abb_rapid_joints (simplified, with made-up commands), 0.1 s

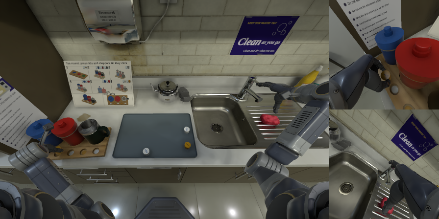R joints 41 47 3 84 30 -92 -34, 540 -484 223, 21 0 -98, 98 1 21, 96, tips -12 -11 117, 26 138 102, 4 140 113, -16 134 108, -36 121 88. L joints 43 7 8 108 -4 -73 35, 362 526 65, 34 -6 -94, -16 -99 0, 15, tips 15 -26 124, 15 -68 125, 6 -45 62, -10 -43 55, -22 -42 51. Torso joints 692. Base. Head 0 49. Camera 111 0 650, 66 0 -75, 0 -100 0
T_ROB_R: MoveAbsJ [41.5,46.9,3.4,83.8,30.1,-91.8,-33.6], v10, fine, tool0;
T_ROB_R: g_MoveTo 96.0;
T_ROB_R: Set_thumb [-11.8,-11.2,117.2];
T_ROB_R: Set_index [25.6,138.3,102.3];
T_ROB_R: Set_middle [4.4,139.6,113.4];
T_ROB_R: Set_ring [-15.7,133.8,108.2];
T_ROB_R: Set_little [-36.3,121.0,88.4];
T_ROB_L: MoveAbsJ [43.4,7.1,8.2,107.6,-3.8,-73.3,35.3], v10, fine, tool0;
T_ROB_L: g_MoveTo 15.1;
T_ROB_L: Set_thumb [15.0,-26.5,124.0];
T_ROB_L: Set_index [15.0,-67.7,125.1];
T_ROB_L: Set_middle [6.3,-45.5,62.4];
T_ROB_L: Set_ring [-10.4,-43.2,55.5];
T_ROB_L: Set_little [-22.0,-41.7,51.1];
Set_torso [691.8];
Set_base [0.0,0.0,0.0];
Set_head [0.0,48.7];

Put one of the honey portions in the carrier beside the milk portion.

T_ROB_R: Set_index [25.4,139.1,101.8];
T_ROB_R: Set_middle [3.6,139.5,113.6];
T_ROB_R: Set_ring [-15.3,133.1,108.0];
T_ROB_R: Set_little [-36.2,121.0,88.5];
T_ROB_L: MoveAbsJ [44.1,10.0,9.2,103.9,-5.9,-72.1,36.8], v300, fine, tool0;
T_ROB_L: g_MoveTo 0.3;
T_ROB_L: Set_thumb [16.1,-39.4,120.8];
T_ROB_L: Set_index [17.3,-55.9,121.7];
T_ROB_L: Set_ring [-10.6,-43.5,55.2];
T_ROB_L: Set_little [-21.4,-41.0,51.2];
Set_base [0.0,-0.1,0.0];
